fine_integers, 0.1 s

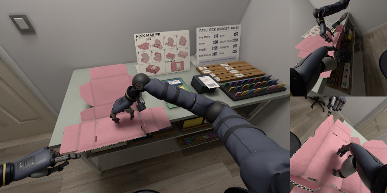R 479 16 842, 0 -7 -100, 2 100 -7, 52, tips 15 13 124, 23 80 125, 6 80 125, -10 40 66, -21 39 59. L 325 264 824, 15 -29 -95, -43 84 -32, 0, tips 33 -78 94, 29 -110 121, 6 -41 64, -10 -38 59, -22 -37 55. Base. Head -12 45. Camera 130 -16 1330, 70 -14 -70, -20 -98 0
47935,1576,84204,-281,-31382,1108,5187,1492,1316,12420,2345,8034,12510,598,7971,12501,-1001,4029,6594,-2148,3929,5947,32511,26424,82365,-7091,29396,-4850,0,3324,-7781,9411,2888,-11003,12112,555,-4056,6405,-990,-3782,5880,-2221,-3711,5486,0,0,0,-2013,7786

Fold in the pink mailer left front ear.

47958,1594,82864,-281,-31395,1101,5212,1452,1370,12423,2323,8043,12558,597,7991,12505,-1004,4029,6603,-2107,3852,5867,32728,25888,82060,-7227,29364,-4849,0,3305,-7785,9423,2874,-11033,12078,553,-4014,6398,-993,-3794,5884,-2193,-3700,5503,-1,0,1,-2010,7788
